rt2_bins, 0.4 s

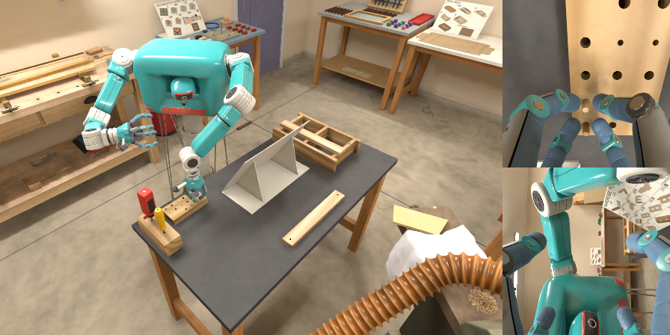R 445 -11 346, -41 91 1, -65 -29 -70, 92, tips 0 -53 123, 53 0 123, 0 53 123, -53 0 123. L 507 148 59, 0 1 -100, 14 -99 -1, 20, tips 0 17 123, 16 0 123, 0 -16 123, -17 0 123. Base. Camera 1414 499 1033, -75 -10 -65, -13 99 1

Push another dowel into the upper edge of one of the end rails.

0 128 128 128 128 128 128 68 128 128 128 128 128 128 128 128 128 128 128 128 128 127 120 128 128 128 215 128 128 128 128 128 128 128 128 128 128 128 128 128 128 128
